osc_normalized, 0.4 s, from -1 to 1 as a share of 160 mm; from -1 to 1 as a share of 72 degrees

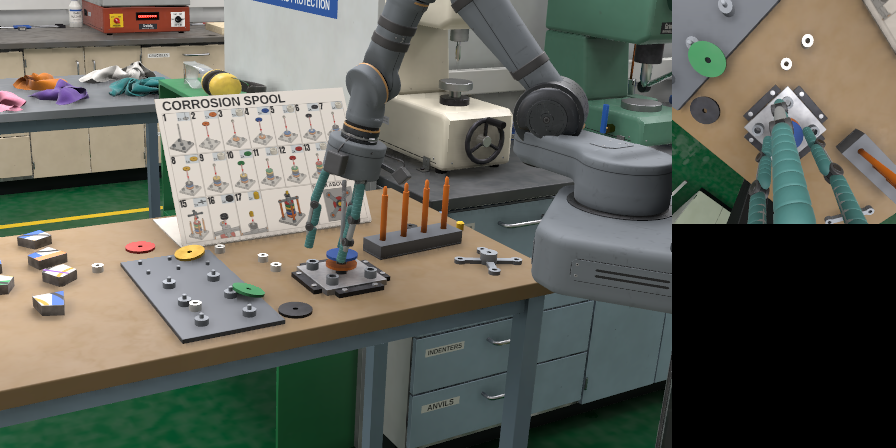R 537 -59 862, 19 8 -98, 76 -64 9, 63. Camera -2 1298 1401, 34 -88 -32, -93 -37 3

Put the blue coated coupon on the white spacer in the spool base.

[0.000, 0.000, 0.002, 0.000, 0.000, 0.000, -0.17]
